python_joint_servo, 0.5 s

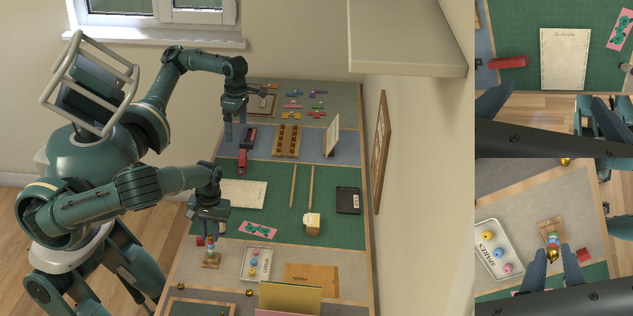R joints 122 3 -115 106 -62 62 -8, 344 40 95, 0 0 -100, -99 -10 1, 22. L joints 25 110 -2 122 118 -101 30, 287 392 237, 0 0 -100, 0 -100 0, 110. Torso joints 303. Base. Camera 853 -1018 1104, -31 78 -54, 93 36 -2
right.servo_j([2.126, 0.057, -2.012, 1.844, -1.075, 1.090, -0.141])
right.gripper.move(0.022)
left.servo_j([0.441, 1.911, -0.028, 2.121, 2.068, -1.758, 0.516])
left.gripper.move(0.110)
torso.move(0.303)
base.move(0.000, 0.000, 0.000)

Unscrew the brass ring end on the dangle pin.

right.servo_j([2.301, -0.040, -2.168, 1.844, -0.857, 0.925, 0.856])
left.servo_j([0.442, 1.913, -0.026, 2.119, 2.070, -1.760, 0.515])
torso.move(0.302)
